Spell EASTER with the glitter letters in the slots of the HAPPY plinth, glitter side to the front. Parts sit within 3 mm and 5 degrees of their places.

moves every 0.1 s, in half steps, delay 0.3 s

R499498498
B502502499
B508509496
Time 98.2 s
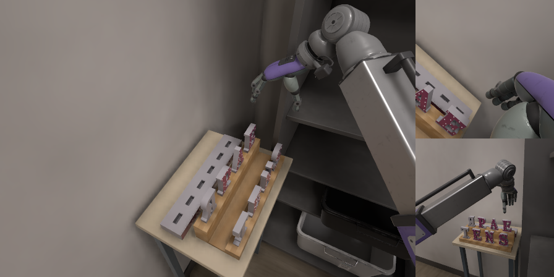C545 R537602381500600500410500543093t515490622i521603619m504605623r487605619l472601598e569562350

R499498498 B517518491
B526527487
B534535483
B540541480
B545545477
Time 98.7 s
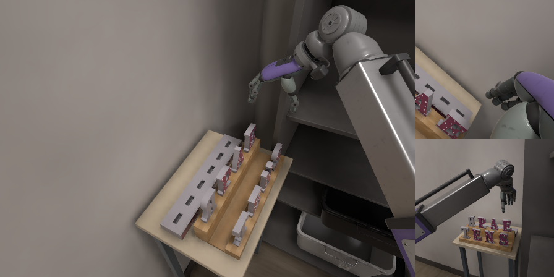C545 R534601380500600500410500544093t515490622i521603619m504605623r487605619l472601598e566562349

B547548476
B548549476
B547548476
B545545477
B540540480
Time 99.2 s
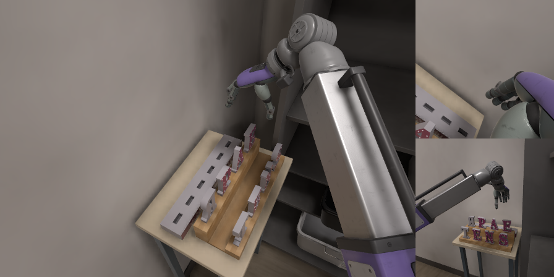C545 R518602375500600500414500551093t515490622i521603619m504605623r487605619l472601598e548562342

B533534484
B525526487
B516518491
B508508496
hold
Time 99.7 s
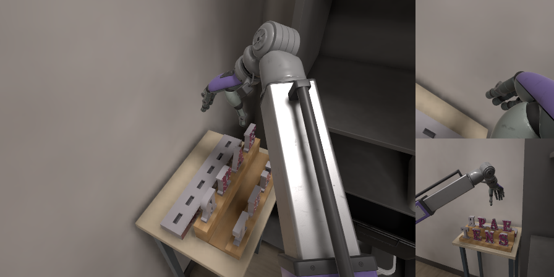C545 R501602371500600500418500557093t515490622i521603619m504605623r487605619l472601598e528562336

hold
hold
hold
hold
hold
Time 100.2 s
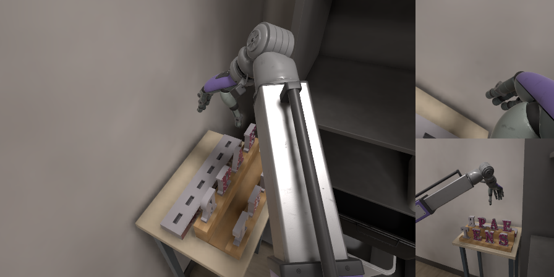C545 R500602371500600500418500558093t515490622i521603619m504605623r487605619l472601598e526562335

R499496498
R499488498e500490500
R499478498e500480500
R502464499e502464499
R502454499e502454499
R499442498e498444501
R499440498e498442501
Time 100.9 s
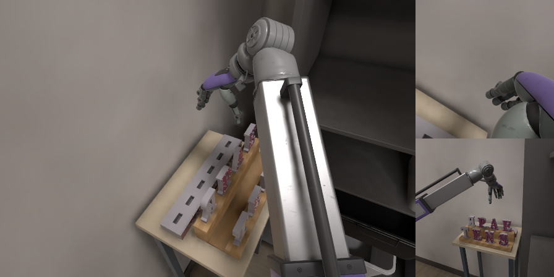C545 R500598371500600500418500558093t515490622i521603619m504605623r487605619l472601598e526558335

R499442498e500444500
R501448497e500450500
R499448498e500450500
R499450498e500450500
R500450500e501452502
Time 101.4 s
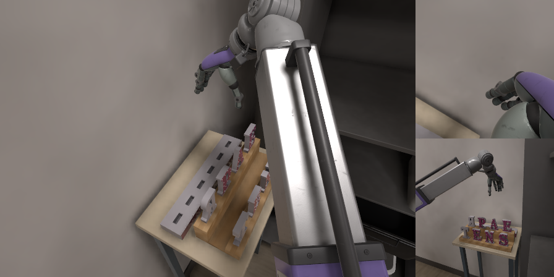C545 R500584371500600500418500558093t515490622i521603619m504605623r487605619l472601598e526545335

R500450500e501452502
R499452498e500452500
R499452498e500454500
R501452497e500454500
R501450497e500452500
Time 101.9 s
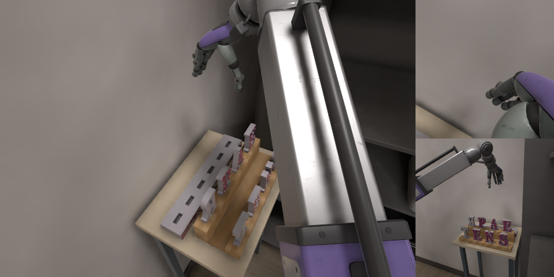C545 R500574371500600500418500558093t515490622i521603619m504605623r487605619l472601598e526535335

R501448497e500450500
R499446498e500448500
R500454500e498454501
R499462498e500462500
R499474498
